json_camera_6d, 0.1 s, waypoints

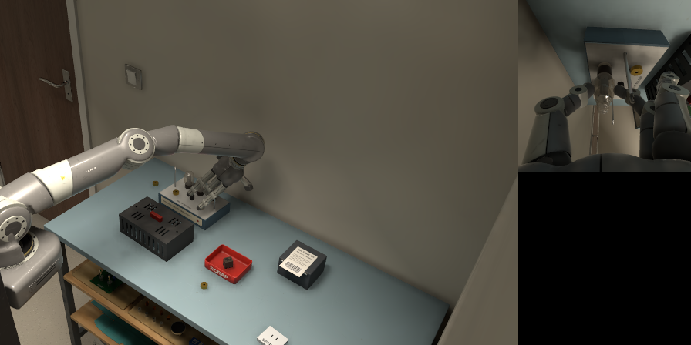R -162 53 1892, -49 50 72, -59 41 -69, 33, tips 0 -30 175, 30 102 174, 0 26 177, -30 94 176. Base. Camera 1272, 9 -81 -58
{"arm": {"position": [-0.162, 0.053, 1.892], "rotation": [0.641, 0.763, -0.088, -0.589, 0.415, -0.693], "gripper": 0.033, "thumb": [0.000, -0.030, 0.175], "index": [0.030, 0.102, 0.174], "middle": [0.000, 0.026, 0.177], "ring": [-0.030, 0.094, 0.176]}, "base": [0.000, 0.000, 0.000]}

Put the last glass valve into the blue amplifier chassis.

{"arm": {"position": [-0.163, 0.057, 1.895], "rotation": [0.648, 0.755, -0.100, -0.594, 0.419, -0.687], "gripper": 0.017, "thumb": [0.000, -0.002, 0.164], "index": [0.030, 0.107, 0.171], "middle": [0.000, -0.015, 0.158], "ring": [-0.030, 0.094, 0.176]}, "base": [0.000, 0.000, -0.001]}
